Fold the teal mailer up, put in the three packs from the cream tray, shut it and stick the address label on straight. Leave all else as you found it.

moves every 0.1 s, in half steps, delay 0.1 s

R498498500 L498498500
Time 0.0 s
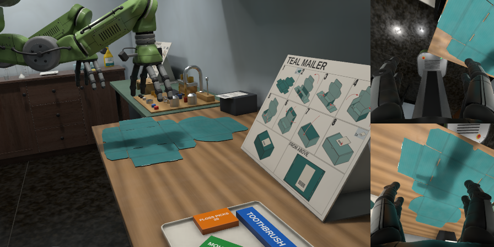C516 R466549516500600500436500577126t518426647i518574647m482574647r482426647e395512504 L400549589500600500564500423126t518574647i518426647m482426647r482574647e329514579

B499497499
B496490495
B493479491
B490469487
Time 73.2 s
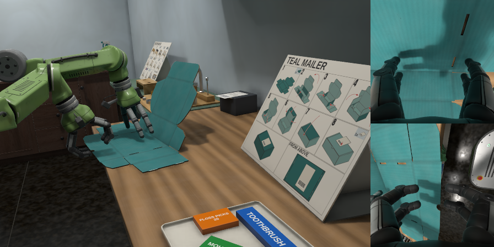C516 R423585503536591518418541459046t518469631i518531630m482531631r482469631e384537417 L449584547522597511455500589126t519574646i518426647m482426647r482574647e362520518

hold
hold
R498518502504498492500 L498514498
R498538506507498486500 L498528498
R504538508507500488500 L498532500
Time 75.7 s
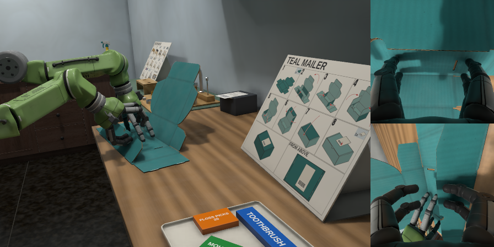C516 R451576509557572540432569475042t518469631i518527630m482530631r482469631e382539416 L450587547521597511454500589126t519575646i518424646m482426647r482574647e363521518

R457488478488498507500i500505503 L496522498i500505502
R459498478486498509500 L492492496
R461506480485498511500i500503501 L488454497500500500500t500492503i500505501
R465510484487498513500 L488416507498492502500t500498501
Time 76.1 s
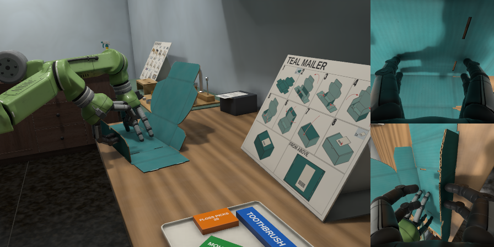C516 R443575505552578533428562468047t518469631i518532632m482531630r482469631e382537413 L448583547521597511454500589124t518569648i518429648m482426647r482574647e361519518

R469504486487500513500i500500499 L481402521494480508500t500504499i500498499e513476509
R471474488483506521500i500499498 L466420544493462510500t500506498e519496519
R475446491478514527500e510486527 L461444560493452510500i500497499e519494523
R490452499482528527500 L474470544494466508500i500498499
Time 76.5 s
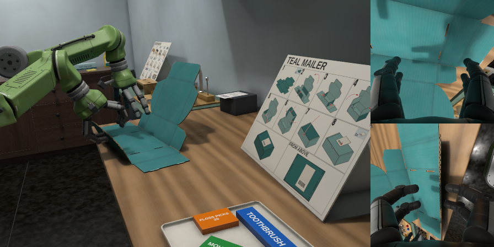C516 R437571502543587524420549465047t518469631i518531631m482531630r482469631e383535415 L443567553514599510437501577126t518573647i518427647m482426647r482574647e363517520

R502472506488540527500 L489490517
R508484508493546522500
R510488505495548520500
R510488503495550520500
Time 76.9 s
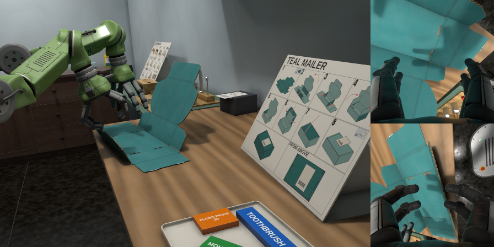C516 R437566503531595506406532488046t518469631i518531630m482531630r482469631e388530429 L441565558510599510429500571126t518574647i518426646m482426647r482574647e364515522

R510490503497546518500
R504494504499528512500
hold
hold
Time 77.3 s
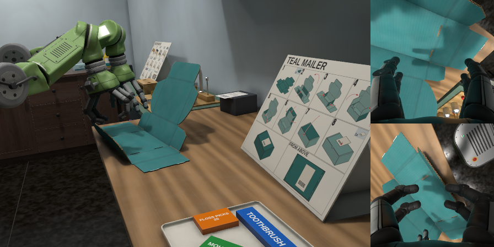C516 R439565503520598497403521514046t518469631i518531630m482531630r482469631e393524438 L441565558510599510429500571126t518574647i518426646m482426647r482574647e364515522

hold
R506502508506524502500t500502500i500499500m500499500r500502500 L482504543485484511500t500503499i500498499m500498499r500503499
R517504519512548503500t500501500i500497499m500497499r500503499 L465510588467466522500t500508495i500492495m500492495r500509495
R522504527514556505500t500506498i500490497m500490497r500510497 L458512609461460524500t500513492i500487492m500487492r500514492
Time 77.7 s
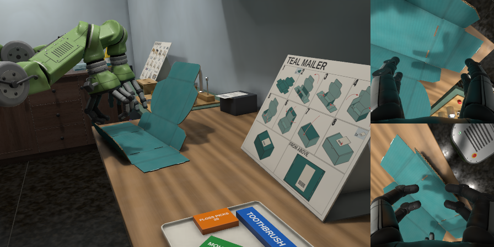C516 R440565505519598498407518532044t518470631i518530630m482530630r482470630e394523440 L437566566501600499421502561126t518577645i518424645m482424646r482576646e370511529

R522506527514556505500t500501500i500499500m500499500r500501500 L458514605461462524500t500517488i500483488m500483488r500517488e554460603
R519504523516556505500r500498501 L461514586463460520500t500518486i500480487m500480487r500519487e544472602
R517504519516556505500e508498508 L466514564465458516500t500514488i500483489m500483489r500517489e532484594
R515504519514554505500e515490515 L472516538465456512500
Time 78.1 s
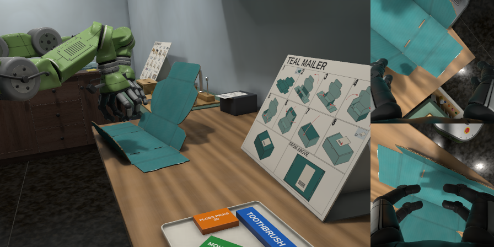C516 R445567511514599502429509570041t518471630i518528630m482528630r482471630e398521444 L429570585490594467406502533126t518598630i518402632m482402632r482598632e380504551

R519512521512552507500 L479522519466454508500
R522542527507540512500 L486528509466452504500m500499499
R522574529499524516500 L492538500466452502500
R517592521497510512500 L501554486466452500500
